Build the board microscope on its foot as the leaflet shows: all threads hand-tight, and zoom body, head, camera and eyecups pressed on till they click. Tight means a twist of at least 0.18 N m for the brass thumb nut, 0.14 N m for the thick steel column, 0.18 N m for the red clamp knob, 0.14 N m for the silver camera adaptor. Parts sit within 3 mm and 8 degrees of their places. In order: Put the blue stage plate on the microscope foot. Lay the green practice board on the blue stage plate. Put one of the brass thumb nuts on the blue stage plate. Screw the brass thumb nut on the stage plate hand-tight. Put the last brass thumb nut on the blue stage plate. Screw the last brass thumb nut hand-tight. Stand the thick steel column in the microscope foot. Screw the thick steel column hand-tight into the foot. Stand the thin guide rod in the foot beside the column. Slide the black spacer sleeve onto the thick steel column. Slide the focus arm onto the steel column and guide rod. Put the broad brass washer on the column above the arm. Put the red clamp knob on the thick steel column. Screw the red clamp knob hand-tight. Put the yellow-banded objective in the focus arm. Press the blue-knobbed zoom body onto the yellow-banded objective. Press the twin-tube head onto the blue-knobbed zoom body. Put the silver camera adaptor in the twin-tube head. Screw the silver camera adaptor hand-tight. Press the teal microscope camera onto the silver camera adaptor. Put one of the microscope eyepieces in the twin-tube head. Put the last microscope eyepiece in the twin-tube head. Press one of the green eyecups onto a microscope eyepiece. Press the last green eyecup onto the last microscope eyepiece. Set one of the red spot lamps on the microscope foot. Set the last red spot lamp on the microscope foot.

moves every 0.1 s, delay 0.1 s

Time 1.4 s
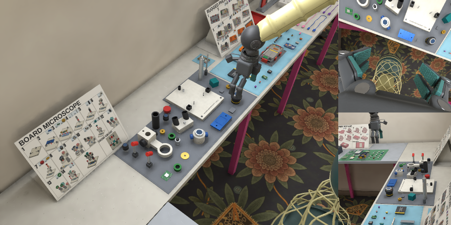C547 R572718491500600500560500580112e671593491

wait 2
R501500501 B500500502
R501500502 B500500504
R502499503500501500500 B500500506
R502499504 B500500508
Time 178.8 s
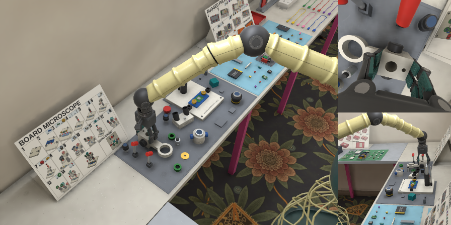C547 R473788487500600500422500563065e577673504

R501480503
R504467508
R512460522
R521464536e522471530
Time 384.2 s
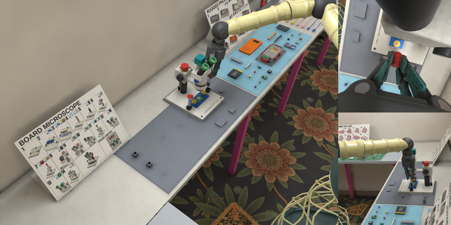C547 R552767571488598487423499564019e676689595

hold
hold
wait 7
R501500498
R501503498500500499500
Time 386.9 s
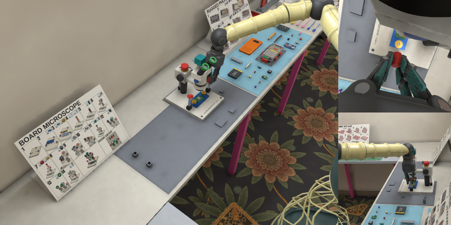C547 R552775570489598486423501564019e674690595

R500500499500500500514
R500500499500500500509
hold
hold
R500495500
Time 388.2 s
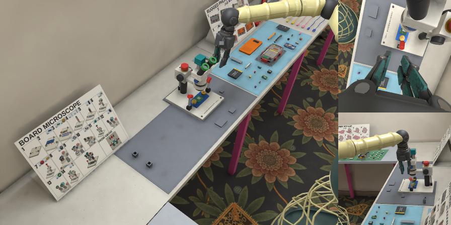C547 R565748576488598486423500564028e692692598

R511483505e510504501
R507489502e504501500
R503496501e502500500
hold
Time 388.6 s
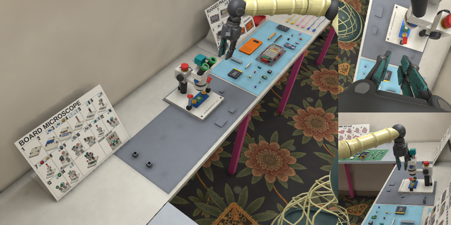C547 R569742578489598485423501564028e695693598

hold
hold
hold
hold
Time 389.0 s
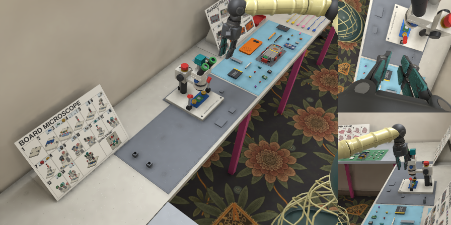C547 R569742579489598485423501564028e695693598

hold
hold
hold
hold
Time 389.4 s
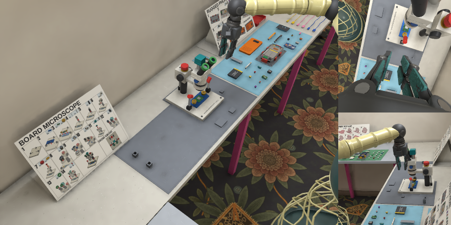C547 R569742579489598485423501564028e695693598

hold
hold
hold
hold
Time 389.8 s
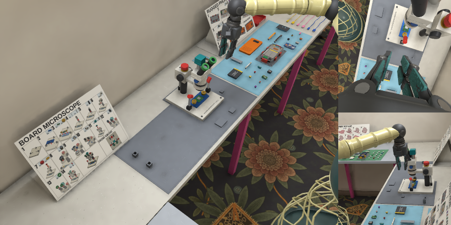C547 R569742579489598485423501564028e695693598

done
